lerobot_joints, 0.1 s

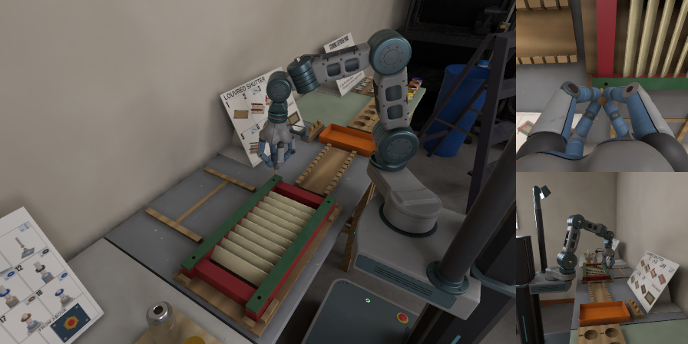R joints 49 -76 11 107 1 62 -17, 485 33 124, 0 -1 -100, 72 69 0, 11, tips 0 -15 155, 15 0 157, 0 15 156, -15 0 156. Torso joints 584. Base. Camera 84 774 696, 43 -68 -59, -84 -54 1
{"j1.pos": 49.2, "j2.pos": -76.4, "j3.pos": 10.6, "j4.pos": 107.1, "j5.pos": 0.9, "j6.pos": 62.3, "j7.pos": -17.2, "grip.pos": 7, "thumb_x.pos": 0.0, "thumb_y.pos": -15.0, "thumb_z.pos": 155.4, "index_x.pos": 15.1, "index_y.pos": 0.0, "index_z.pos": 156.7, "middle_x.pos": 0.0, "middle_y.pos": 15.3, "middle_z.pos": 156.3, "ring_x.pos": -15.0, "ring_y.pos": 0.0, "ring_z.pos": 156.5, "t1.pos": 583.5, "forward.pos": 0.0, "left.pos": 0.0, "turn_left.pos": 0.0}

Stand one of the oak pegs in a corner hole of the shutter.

{"j1.pos": 48.7, "j2.pos": -76.9, "j3.pos": 11.6, "j4.pos": 108.1, "j5.pos": 0.3, "j6.pos": 60.2, "j7.pos": -15.8, "grip.pos": 0, "thumb_x.pos": 0.0, "thumb_y.pos": 4.9, "thumb_z.pos": 142.7, "index_x.pos": -18.7, "index_y.pos": 0.0, "index_z.pos": 131.8, "middle_x.pos": 0.0, "middle_y.pos": -18.6, "middle_z.pos": 131.4, "ring_x.pos": 18.2, "ring_y.pos": 0.0, "ring_z.pos": 131.7, "t1.pos": 583.5, "forward.pos": 0.0, "left.pos": 0.0, "turn_left.pos": 0.0}
